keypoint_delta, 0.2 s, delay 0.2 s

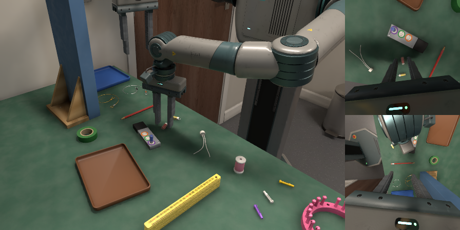R -106 330 883, 0 100 0, -87 0 -49, 66. L -18 543 775, 0 100 0, -90 0 44, 34. Camera 570, 1 55 83, 100 -2 0

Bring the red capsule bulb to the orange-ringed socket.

R500500500 L500514500499500500499500500
